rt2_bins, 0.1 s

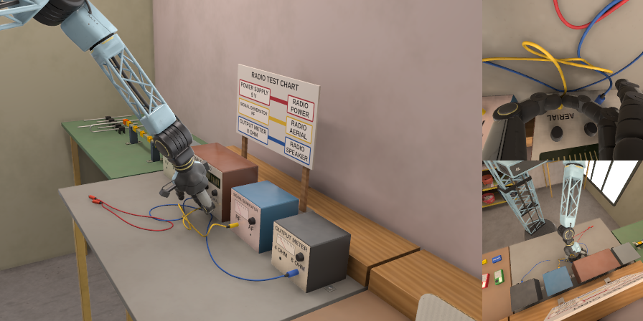R 836 -204 43, 44 -8 -89, 46 88 15, 0, tips 0 -14 157, 30 103 173, 0 8 161, -30 103 173. Camera -293 -934 680, 83 44 -34, 48 -88 3

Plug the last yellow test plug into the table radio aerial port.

0 127 129 128 128 128 128 224 128 124 129 128 130 127 128 133 129 128 130 126
